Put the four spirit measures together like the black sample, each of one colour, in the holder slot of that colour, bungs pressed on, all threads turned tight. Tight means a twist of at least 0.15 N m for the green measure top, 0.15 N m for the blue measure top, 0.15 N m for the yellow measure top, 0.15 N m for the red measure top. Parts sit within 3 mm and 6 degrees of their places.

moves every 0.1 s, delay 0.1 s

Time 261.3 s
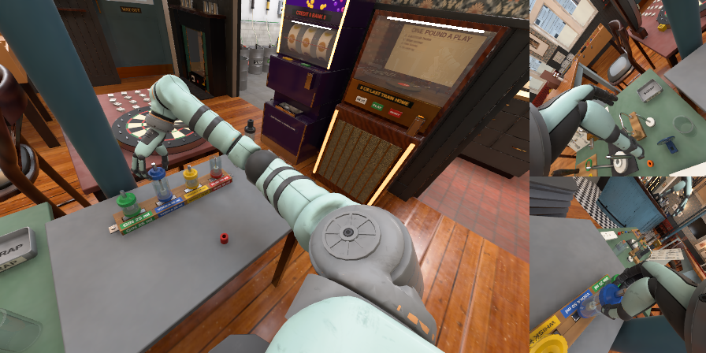C541 R438595350501600500443500418034t513515604i518561605m503562605e510577343 L381559257500600500579500439081t513510603i518411604m503410605e392531170 E448537

hold
hold
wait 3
R502499500
hold
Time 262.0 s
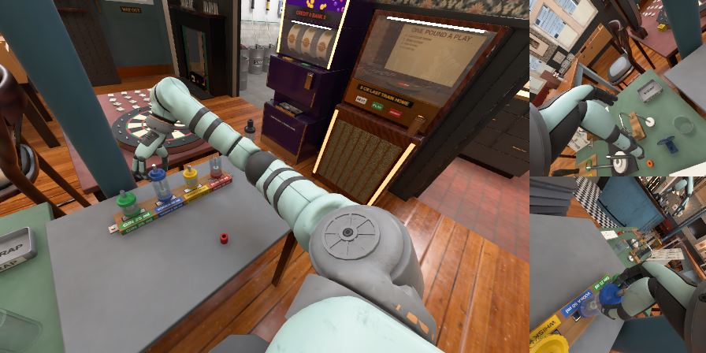C541 R438595350501600500443500418034t513515604i518561605m503562605e509578343 L381559257500600500579500439081t513510603i518411604m503410605e392531170 E448537

hold
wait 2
Re503491504
Re507484508
R501498499e507484508
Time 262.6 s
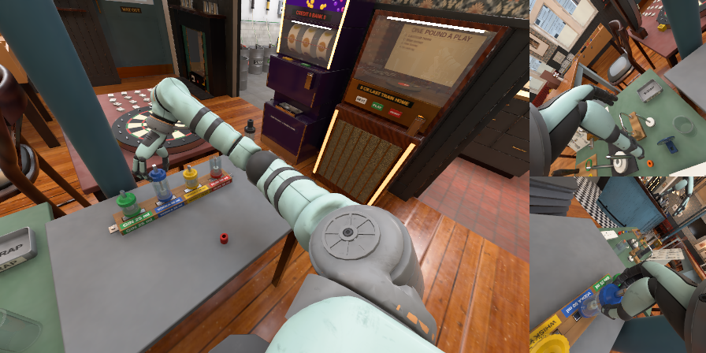C541 R438596350501600500443500418034t513515604i518561605m503562605e511577343 L381559257500600500579500439081t513510603i518411604m503410605e392531170 E448537

Re504490505
hold
hold
hold
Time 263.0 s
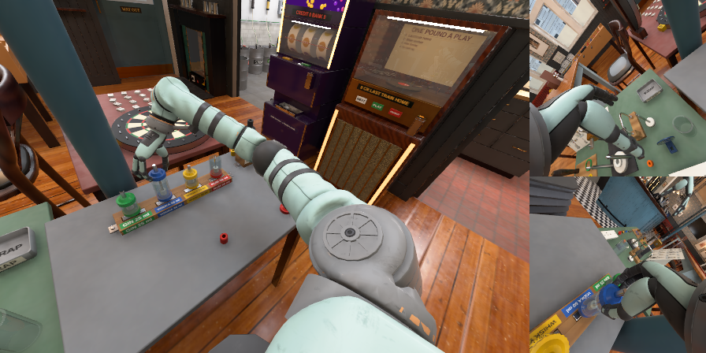C541 R438595350501600500443501418034t513515604i518561605m503562605e513572346 L381559257500600500579500439081t513510603i518411604m503410605e392531170 E448537

hold
R501499500
R501501501
R500502501
R500502500
